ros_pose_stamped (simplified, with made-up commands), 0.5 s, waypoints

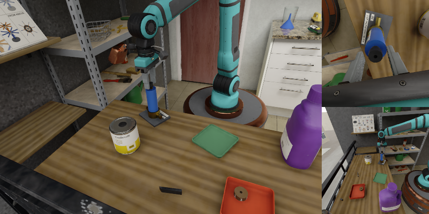R 604 -297 176, 0 0 -100, 99 -12 0, 44. Camera 1254 -1 542, -76 -31 -57, -31 95 -9
pose: {position: {x: 0.6041, y: -0.2969, z: 0.1760}, orientation: {x: 0.749, y: 0.662, z: -0.001, w: 0.001}}
gripper: {position: 0.0438}

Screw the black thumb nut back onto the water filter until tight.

pose: {position: {x: 0.5780, y: -0.2837, z: 0.2406}, orientation: {x: 0.749, y: 0.663, z: -0.001, w: 0.001}}
